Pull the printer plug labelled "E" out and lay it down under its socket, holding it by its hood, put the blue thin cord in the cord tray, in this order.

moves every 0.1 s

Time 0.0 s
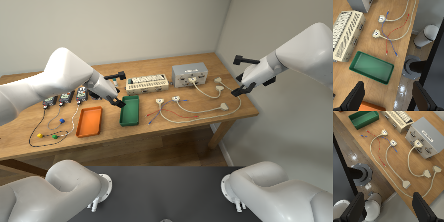C553 R577604360463590525547495588089e596557238 L444622359540590518546498411089e396557244

R500500500500500500486
R498503505500502500500
R495507512500504501500
R489514523500508501500
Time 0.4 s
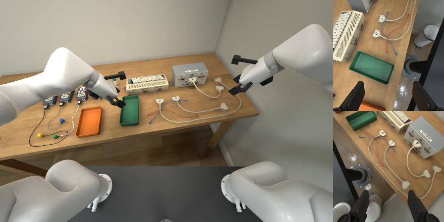C553 R575606363464589526550495586075e596556240 L444622359540590518546498411089e396557244

R485518533501512501500
R480523540501515501500
R479525544502517502500
R479526546502518502500
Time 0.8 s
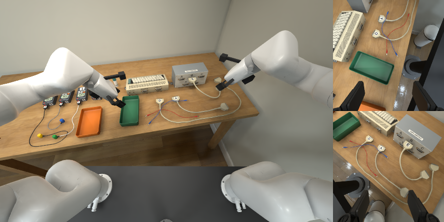C553 R568614379468589534567496574075e592551251 L444622359540590519546498411089e396557244

R479526547502518502500
R479526547502517502500
R479526547503517502500
R479526547503518502500
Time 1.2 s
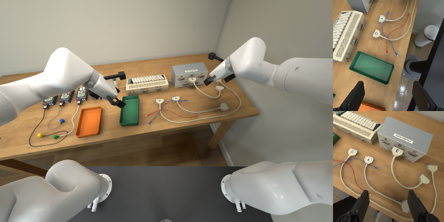C553 R560624397474587541582497557075e586548268 L444622359540590519546498411089e396557244

R478526547502518502500
R478526548502518502500
R479526548502518502500
R480524545503517502500
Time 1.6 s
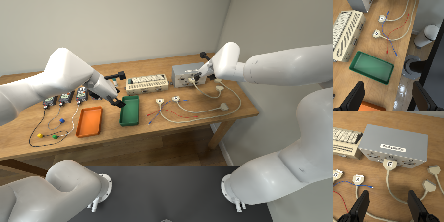C553 R552635416483586548593499536075e579549288 L444622359540590519546498411089e396557244

R480523542503515502500
R484519535502513502500
R489514526501510501500
R493506516
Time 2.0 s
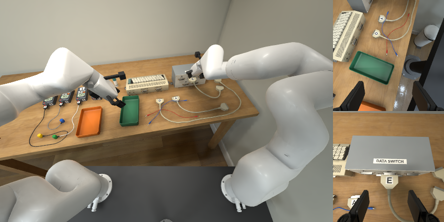C553 R546641428489585551598500520075e573555302 L444622359540590519546498411089e396557244

R497503507501502500500
hold
hold
hold
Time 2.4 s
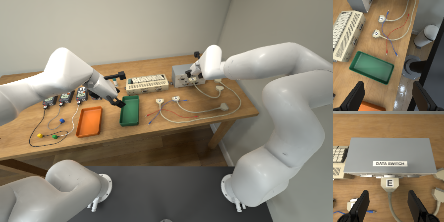C553 R546642429490585552598500520075e572556304 L444622359540590518546498411089e396557244

R500508504500500500495
R501516509500501500500
R501523511
R501520512501501500500
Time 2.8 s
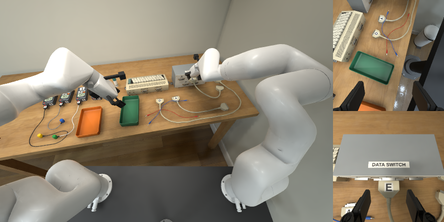C553 R546648432490585552598500519070e570558308 L444622359540590518546498411089e396557244

R499516511
R498516509
R498514508
R499511508
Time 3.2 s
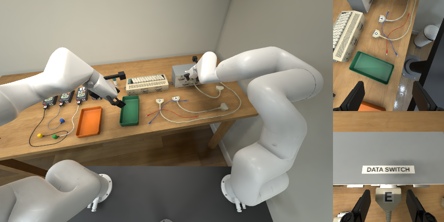C553 R546654436490585552598500518070e569561313 L444622359540590519546498411089e396557244

R500508504
hold
hold
R500500500500500500470
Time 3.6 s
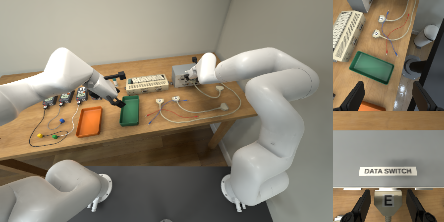C553 R546655436490585552598500518070e569563314 L444622359540590518546498411089e396557244

hold
hold
hold
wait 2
R501500498
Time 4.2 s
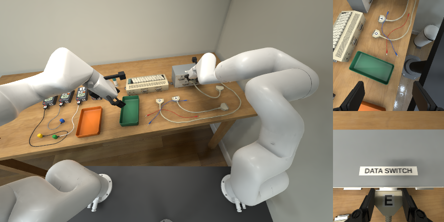C553 R546655436490585552598500518053e569563315 L444622359540590518546498411089e396557244

R502500495
R503500493
R504500490
R504499485
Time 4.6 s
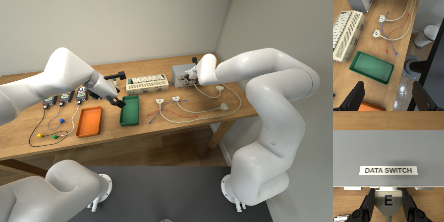C553 R546655436490584554598500519053e569562314 L444622359540590518546498411089e396557244

R505499480
R506499478
R503500486
R501501490
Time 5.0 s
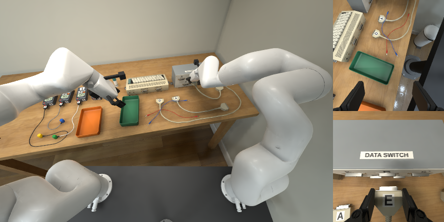C553 R548655429490585552598500518053e570559310 L444622359540590518546498411089e396557244

hold
hold
hold
hold
hold
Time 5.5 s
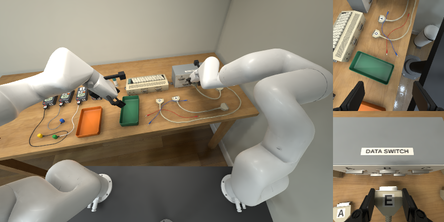C553 R548655428490585552598500518053e570559309 L444622359540590518546498411089e396557244

R500510500
R500521500
R500534499
R500536500
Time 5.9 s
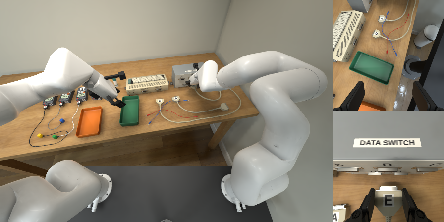C553 R548662428490585552598500518053e569561312 L444622359540590519546498411089e396557244

R500532500
R500524500
R500514500
R500511500500500500519
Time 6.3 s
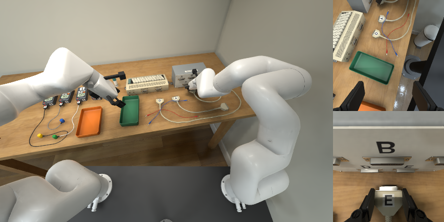C553 R547672428490585552598500518053e568565318 L444622359540590519546498411089e396557244

hold
hold
hold
hold
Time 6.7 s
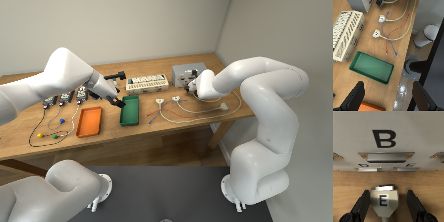C553 R548674428490585552598500518072e568566319 L444622359540590518546498411089e396557244

hold
R501492495 L506505504500499500460
R503482489500500500517 L514510509500497500460
R507469484 L525519514500496501460
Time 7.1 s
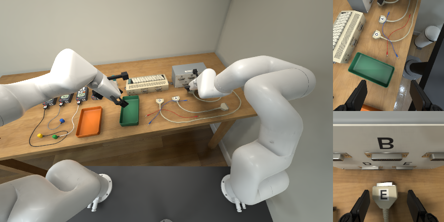C553 R548669426490585552598500518077e569564316 L448624361539590519548498412074e397555246

R512464480 L530523520501494501460
R522460481 L536528523501493501475
R532459483 L538529524502492501500
R539462486 L540530525502492501500
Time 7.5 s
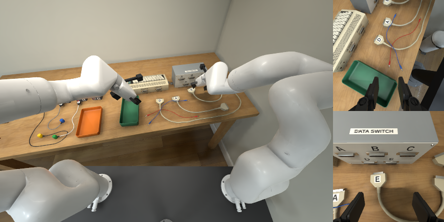C553 R558654418491585553598500518089e575555303 L461635370535591523556500417040e404550259

R538464489 L540531525502492501500
R529473492 L540530526502492501500
R522481494 L541530526502492501500
R511492497 L541529526502492501500
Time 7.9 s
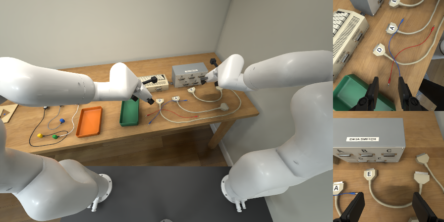C553 R568644415490585552598500518089e580551293 L477647380531591528564501423040e417548277

R504497499 L539530526502492501500
L538528524502493501500
L534526521502494501500
L526519518502495500500
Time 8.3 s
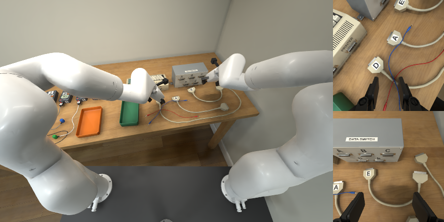C553 R569644415490585552598500518089e580550292 L491658389527591532571504430040e430551291

L518514512501496500500
L509505507
hold
hold
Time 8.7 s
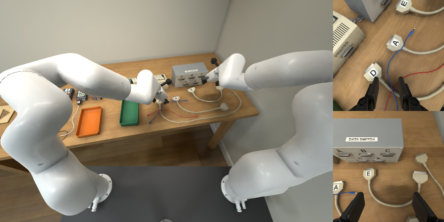C553 R569644415490585552598500518089e580550292 L494660391526591533573504431040e435554296

hold
hold
R500500500 L504504504501505500477
L509508509501512501500
L512512513501517502500
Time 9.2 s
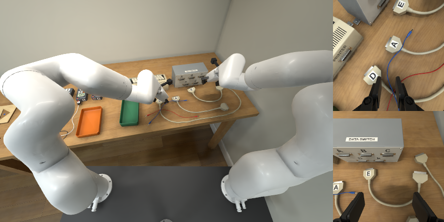C553 R569644415490585552598500518089e580550292 L496661393528591532568505427020e436555298

L514512514502519501500
L513513513502518501500
L511515510501514501500
L507514507501508500500
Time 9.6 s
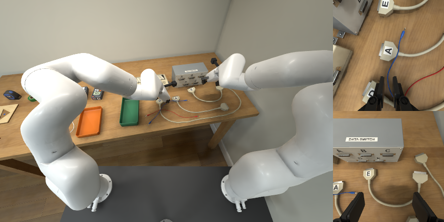C553 R569644415491585552598500518089e580550292 L501666398533591527549508413017e438559307

L505516504
L503517502
L503514503
L502509501
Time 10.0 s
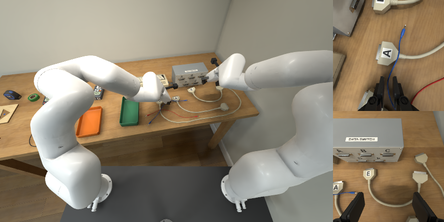C553 R569644415491585552598500518089e580550292 L502673399534591526546508412017e439562311

hold
hold
L500500500500500500483
hold
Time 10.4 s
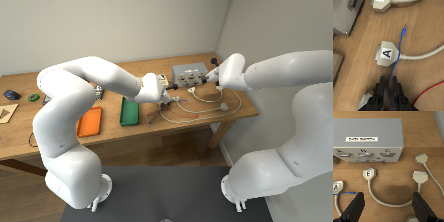C553 R569644415490585552598500518089e580550292 L503674399534590526546508412014e439563312

hold
hold
hold
hold
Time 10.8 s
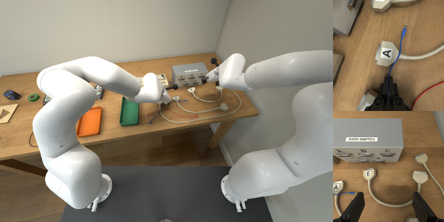C553 R569644415490585552598500518089e580550292 L503674399534590526546508412002e439563312

hold
L500493500
L500486500
L500477500
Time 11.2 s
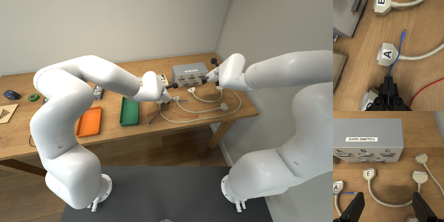C553 R569644415490585552598500518089e580550292 L503670399534590526546508412002e439562311

L499474500500499500500
L498466500500497501500
L498461499500496501500
L498453499500494501500
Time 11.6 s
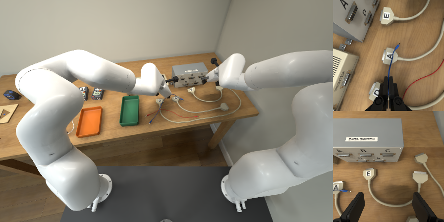C553 R569644415490585552598500518089e580550292 L502657399532590528550509414002e437557304

L497448499500493501500
L496443500500493501500
L496440499500493501500
L496439498500492501500
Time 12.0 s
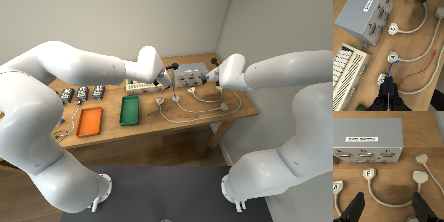C553 R569644415490585552598500518089e580550292 L500635399528591531558510419002e432552294

L495439497500491501500
L489443495500491501500
L479449492500490501500
L468459486499488500500
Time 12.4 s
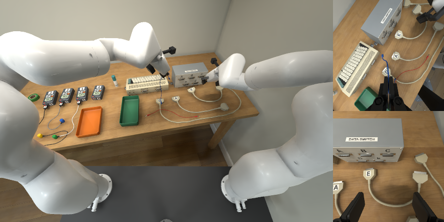C553 R569644415490585552598500518089e580550292 L495613396523590536568511428002e426549286

L460473481498486499500
L453488478498486499500
L451495477498487499500
L452499476498487500500e473501468
